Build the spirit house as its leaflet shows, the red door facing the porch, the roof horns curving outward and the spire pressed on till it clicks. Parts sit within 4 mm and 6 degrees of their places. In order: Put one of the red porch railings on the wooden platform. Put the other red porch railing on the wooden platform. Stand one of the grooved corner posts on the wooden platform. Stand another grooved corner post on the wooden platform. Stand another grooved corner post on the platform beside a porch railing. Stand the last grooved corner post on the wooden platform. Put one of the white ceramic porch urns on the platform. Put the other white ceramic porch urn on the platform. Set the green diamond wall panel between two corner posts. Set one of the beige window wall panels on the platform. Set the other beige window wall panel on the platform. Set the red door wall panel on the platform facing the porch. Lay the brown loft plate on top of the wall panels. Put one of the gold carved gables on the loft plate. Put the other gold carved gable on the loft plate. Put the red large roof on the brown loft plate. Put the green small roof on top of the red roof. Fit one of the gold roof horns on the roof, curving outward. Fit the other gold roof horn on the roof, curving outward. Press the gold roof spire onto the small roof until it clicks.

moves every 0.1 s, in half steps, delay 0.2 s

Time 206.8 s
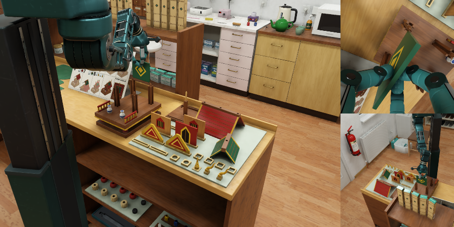C530 R465627587502600500442500418002t500486652i506503651m494503652e451594512

R498510501
R500510500
R500508500
R500510500
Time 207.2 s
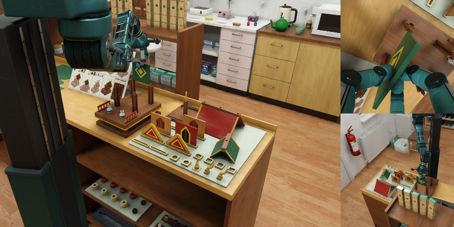C530 R465629587502600500442501418002t500486652i506503651m494503652e451595511

R499510498
R499510498
R500508500
R500508500
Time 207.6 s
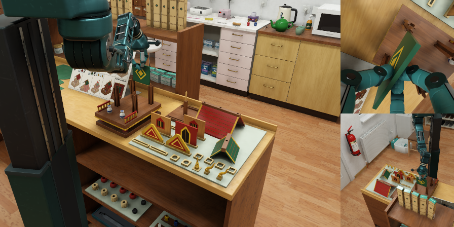C530 R465631587502600500442501418002t500486652i506503651m494503652e451596511

R500506500
hold
hold
hold
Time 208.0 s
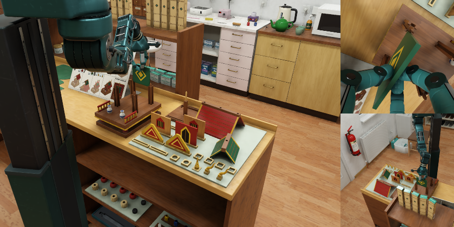C530 R465632587502600500442501418002t500486652i506503651m494503652e451597511

R501512497
R501524497
R500534500
R500540500
R500546500
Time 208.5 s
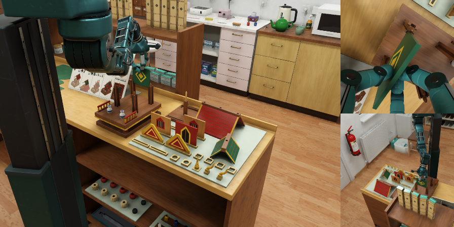C530 R465636587502600500442501418002t500486652i506503651m494503652e451599510

R500546500
R499544498
R499544498
R500542500
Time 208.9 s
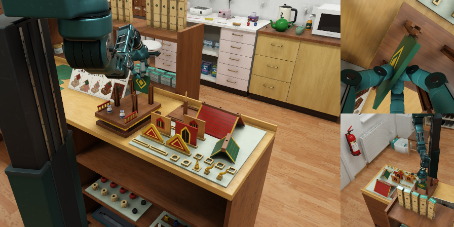C530 R465645587502600499442501418002t500486652i506503651m494503652e451602508

R500540500502500499500
R502528499
R500516500
R500506500
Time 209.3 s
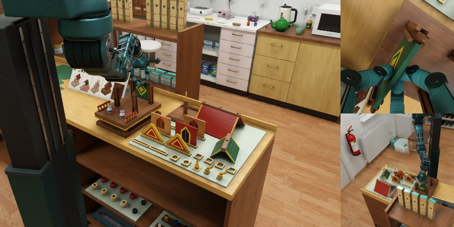C530 R465654587502600500442501418002t500486652i506503651m494503652e451604507

hold
hold
hold
Rt500509496i489494493m510494493
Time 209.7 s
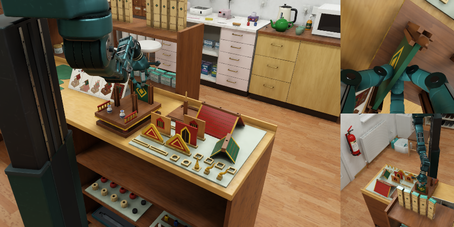C530 R465655587502600500442502418002t500486652i506503651m494503652e451604507

Rt500503499i496498498m504498498
Rt500499500i501500500m499500500
Rt500499500i501501500
Rt500498500i502501500m499501500
Ri502501500m498501500
Rt500495500i506503500m494504500
Rt500494500i508505500m490506500
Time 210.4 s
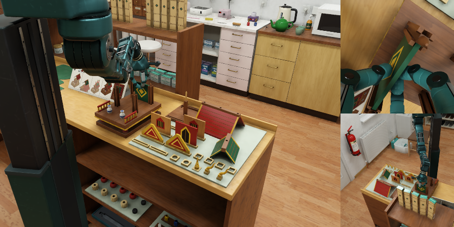C530 R465656587502600500442501418008t500483652i508505652m492505652e451604507

Rt500496500m492505500
Rt500499500i505503501
R500496500t500502500
R500488500
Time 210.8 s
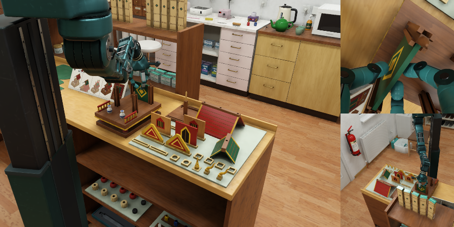C530 R465656587502600500442501418024t500477652i516509652m483510652e451604507

R500474500
R502452499
R504436495
R516430475
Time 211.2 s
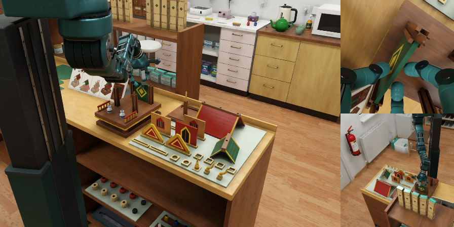C530 R465650587502600500442502418024t500479652i517510652m483510652e451604507

R528438451498500501500
R536474427
R540512413
R540540409
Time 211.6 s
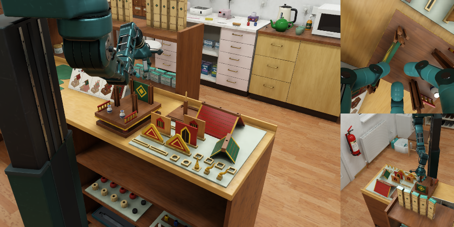C530 R470638578502600501442502418024t500479652i517510652m483510652e454609503

R542548412499498503500
R543552414
R544552416496500502500
R543552414
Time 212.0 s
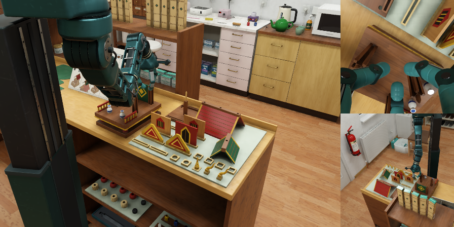C530 R479647559501600501443501418024t500479652i517510652m483510652e458625488

R540548418498500501500
R534542428
R530534441
R523526458
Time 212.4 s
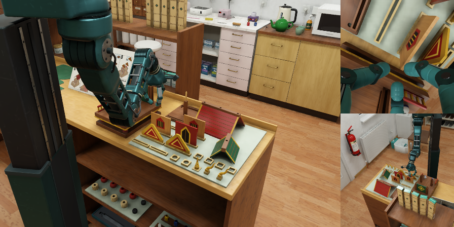C530 R487658541500600500443500418024t500480652i517510652m483510652e460635473

R515518472
R506510486
R502504495498498501500
hold
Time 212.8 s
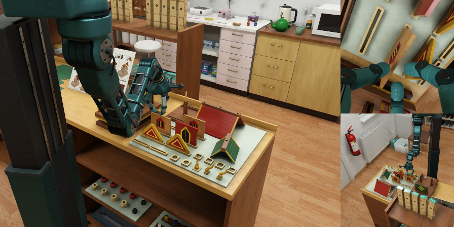C530 R491662534500600500443500418024t500479652i517510652m483510652e460638467

R500498500500500500500
hold
R500502500t500497500i503502500m497502500
R498514501
R499526503
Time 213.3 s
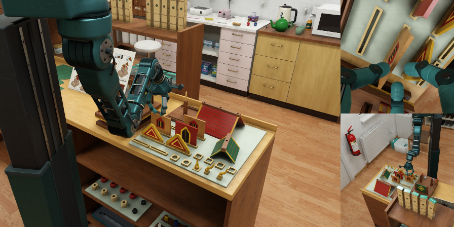C530 R491662534500600500443500418025t500479652i518510652m482510652e461638467

R501534502503500501500t500499500
R500536500
R499530498
R500518500
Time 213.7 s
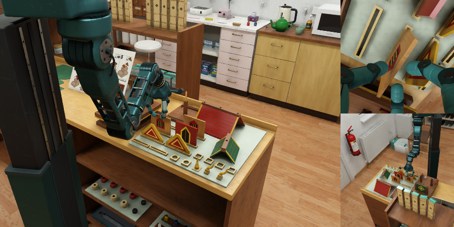C530 R491669535499600500443500418030t500476652i520512652m480512652e460639464

R500508500
hold
hold
Rt500503500i498499500m502499500
